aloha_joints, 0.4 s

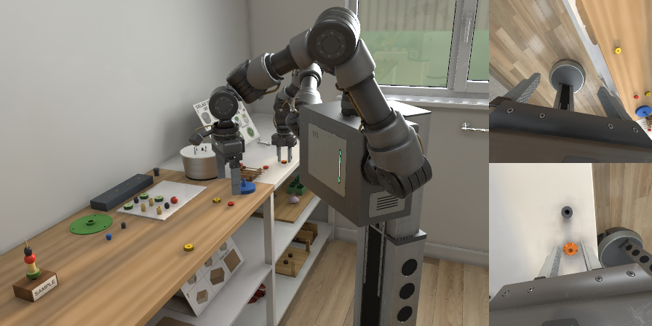R joints 51 131 -114 93 -34 22 12, -78 -742 19, 0 0 -100, -71 70 0, 40. L joints 154 -2 -138 105 -26 52 -162, 454 55 301, 0 0 -100, 0 -100 0, 110. Torso joints 727. Base. Camera 770 1078 743, -31 -88 -34, -94 35 -4
[2.693, -0.027, -2.410, 1.828, -0.454, 0.903, -2.819, 1.00, 0.894, 2.292, -1.993, 1.618, -0.599, 0.391, 0.205, 0.36, 0.727, 0.000, 0.000, 0.000]

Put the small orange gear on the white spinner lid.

[2.693, -0.028, -2.409, 1.827, -0.454, 0.903, -2.818, 1.00, 0.902, 2.291, -2.000, 1.619, -0.593, 0.377, 0.207, 0.00, 0.727, 0.000, 0.000, 0.000]
